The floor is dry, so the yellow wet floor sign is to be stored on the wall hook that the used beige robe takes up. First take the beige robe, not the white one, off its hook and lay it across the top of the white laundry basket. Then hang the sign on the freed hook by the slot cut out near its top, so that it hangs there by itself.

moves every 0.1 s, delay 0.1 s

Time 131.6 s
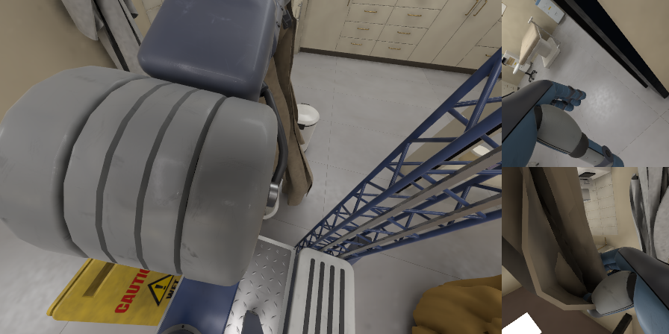C554 R509503394551459575424519562019t512536600i519566605m504569604r490565602e489522262 L339573250500600500594500467081t513510603i518411604m503411605r489410602e440522215 E429554

R502518500e500521501 L501519499e500521500
R502517500e500521501 L501519499e500521500
R501514500e501521501 L501515500e500521500
R501508499e501516500 L501509500e500516500
R501503499e500507500
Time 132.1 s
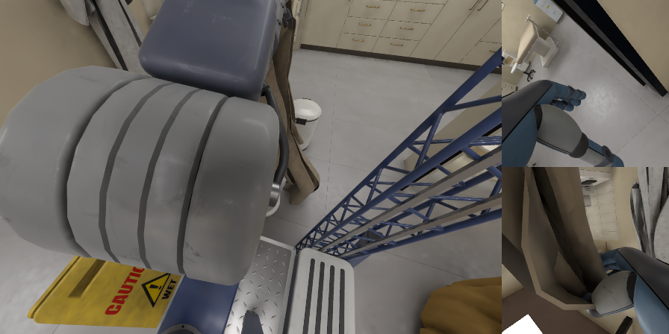C554 R509501394551459575424519562019t512536600i519566605m504569604r490565602e489522262 L339571251500600500594500467081t513510603i518411604m503411605r489410602e440521215 E428554

Re499501500 L500500499
hold
hold
hold
R492501501500499499500
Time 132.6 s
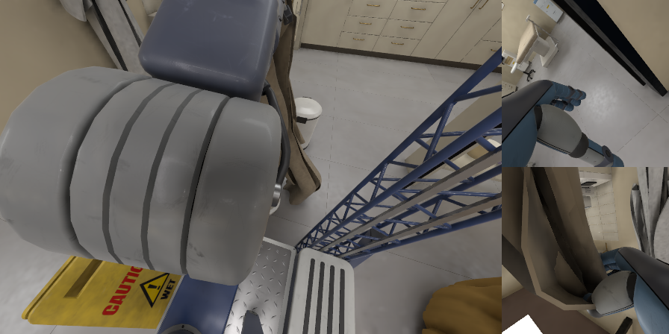C554 R509501393551459575424519562019t512536600i519566605m504569604r490565602e489521262 L339571250500600500594500467081t513510603i518411604m503411605r489410602e440521215 E429554

R482505502499497498500
R471509503499496496500
R462513503498494495500
R455516504497493495500
R452518505497493494500
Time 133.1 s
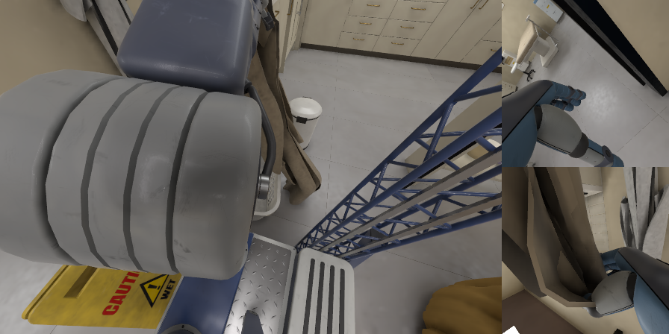C554 R492507396542458581421527555019t513536600i518566605m504569604r490565602e486521262 L339571250500600500594500467081t513510603i518411604m503411605r489410602e440521215 E428554

R451520505497493493500
R452522505497492493500
R454525504497492494500
R455528504496492494500
R457532504496492493500
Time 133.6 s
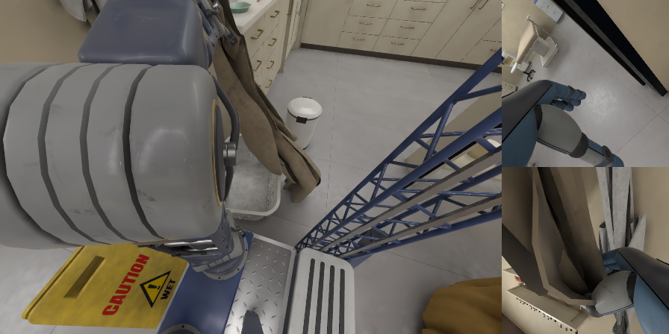C554 R463522400526459588419540543019t514536600i518566605m503568604r490565602e481520266 L339571250500600500594500467081t513510603i518411604m503411605r489410602e440521215 E429554

R459534504496493492500
R461535503496494493500
R462537503496494493500t496510496
R463538503496494493500
R463538504496494493500
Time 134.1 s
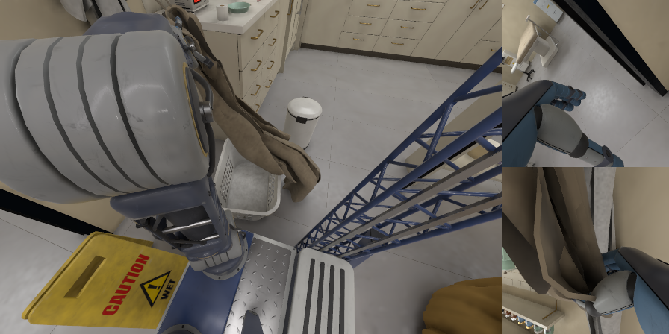C554 R445540402515463592421551533018t516536600i517566605m503567604r490565602e477519275 L339571250500600500594500467081t513510603i518411604m503411605r489410602e440521215 E429554

R464538503496494492500
R465538503496494492500t494510496
R466539503496494492500
R466540503495495492500
R467540503495495492500t493511495i500487497
